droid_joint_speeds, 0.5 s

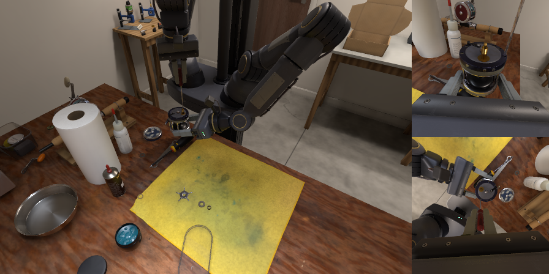R joints -77 45 -51 73 17 87 161, 386 93 242, 0 0 -100, 75 -66 0, 11. L joints 42 34 27 125 65 41 27, 412 99 72, 30 -89 -34, -95 -32 -1, 69. Torso joints 529. Base. Camera 863 514 594, -60 -41 -69, -56 83 0

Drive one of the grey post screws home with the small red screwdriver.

[0.19, -0.16, 0.45, 0.00, -0.31, -0.04, -1.52, 1.00, 0.00, 0.00, 0.00, 0.00, 0.00, 0.00, 0.00, 0.46, 0.000, 0.000, 0.000, 0.000]
